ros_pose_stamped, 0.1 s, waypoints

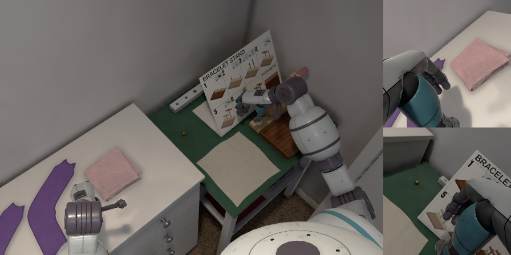R 649 -441 172, 3 1 -100, 91 42 3, 42, tips 22 27 153, 30 89 154, 6 89 154. L 561 241 266, 0 0 -100, -100 0 0, 60, tips 21 -18 153, 30 -98 154, 6 -98 154. Base. Camera 42 192 1364, 47 -28 -83, -51 -86 0
right_pose: {position: {x: 0.6492, y: -0.4411, z: 0.1716}, orientation: {x: 0.537, y: 0.844, z: 0.010, w: 0.011}}
right_gripper: {position: 0.0419}
right_thumb: {thumb_x: 0.0217, thumb_y: 0.0267, thumb_z: 0.1529}
right_index: {index_x: 0.0300, index_y: 0.0889, index_z: 0.1544}
right_middle: {middle_x: 0.0060, middle_y: 0.0893, middle_z: 0.1543}
left_pose: {position: {x: 0.5606, y: 0.2407, z: 0.2658}, orientation: {x: 0.707, y: -0.707, z: -0.001, w: 0.002}}
left_gripper: {position: 0.0600}
left_thumb: {thumb_x: 0.0211, thumb_y: -0.0176, thumb_z: 0.1530}
left_index: {index_x: 0.0297, index_y: -0.0979, index_z: 0.1544}
left_middle: {middle_x: 0.0060, middle_y: -0.0982, middle_z: 0.1542}
base: {forward: 0.0000, left: 0.0000, turn_left: 0.000}

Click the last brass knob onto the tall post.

right_pose: {position: {x: 0.6545, y: -0.3859, z: 0.1481}, orientation: {x: 0.535, y: 0.844, z: 0.012, w: 0.012}}
right_gripper: {position: 0.0433}
right_thumb: {thumb_x: 0.0216, thumb_y: 0.0258, thumb_z: 0.1529}
right_index: {index_x: 0.0299, index_y: 0.0901, index_z: 0.1541}
right_middle: {middle_x: 0.0063, middle_y: 0.0895, middle_z: 0.1541}
left_pose: {position: {x: 0.5611, y: 0.2412, z: 0.2643}, orientation: {x: 0.707, y: -0.707, z: 0.000, w: 0.000}}
left_gripper: {position: 0.0601}
left_thumb: {thumb_x: 0.0209, thumb_y: -0.0176, thumb_z: 0.1529}
left_index: {index_x: 0.0297, index_y: -0.0980, index_z: 0.1544}
left_middle: {middle_x: 0.0060, middle_y: -0.0981, middle_z: 0.1540}
base: {forward: -0.0006, left: -0.0004, turn_left: 0.000}
